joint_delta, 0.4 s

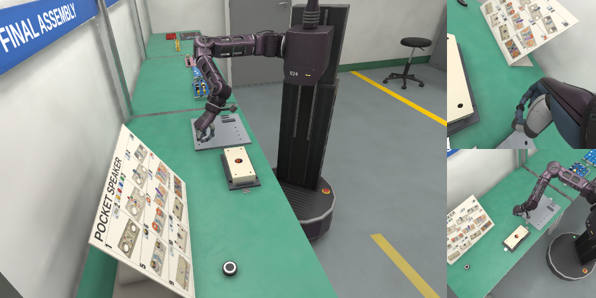R joints 98 51 -118 105 48 -62 91, 552 -235 60, 1 -1 -100, 94 -34 1, 4, tips 14 26 91, 15 49 92, 5 36 57, -8 35 51, -18 34 47. Torso joints 619. Base. Camera 1288 281 624, -71 -42 -56, -48 87 -5

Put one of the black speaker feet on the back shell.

R472332531363553492505496t500502499i500498499m500500500r500500500l500500500 T501 B500500500
